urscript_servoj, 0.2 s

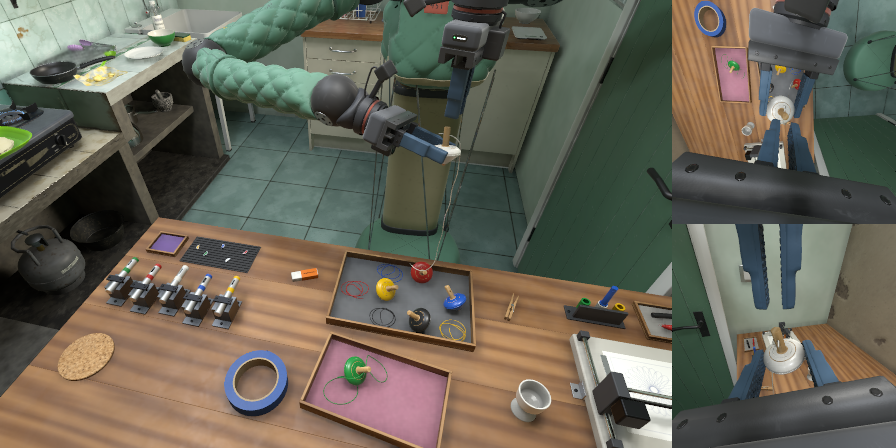R joints 65 49 -67 109 -73 22 -48, 823 -50 366, 38 91 -19, 91 -32 27, 48. L joints 124 17 -121 91 121 -69 128, 814 -43 437, 6 -2 -100, -92 39 -7, 12. Torso joints 812. Camera 1385 -135 692, -74 -12 -67, -16 99 -1
servoj([1.1352, 0.8482, -1.1778, 1.8974, -1.2786, 0.3876, -0.8343]) # right
rq_move(143) # right
servoj([2.1703, 0.2913, -2.1149, 1.5913, 2.1104, -1.2071, 2.2319]) # left
rq_move(227) # left
set_torso([0.812])

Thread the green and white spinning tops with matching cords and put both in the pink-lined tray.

servoj([1.1359, 0.8479, -1.1757, 1.8958, -1.2755, 0.3899, -0.8354]) # right
rq_move(166) # right
servoj([2.1755, 0.3391, -2.1084, 1.6819, 2.0401, -1.0386, 2.2746]) # left
set_torso([0.810])
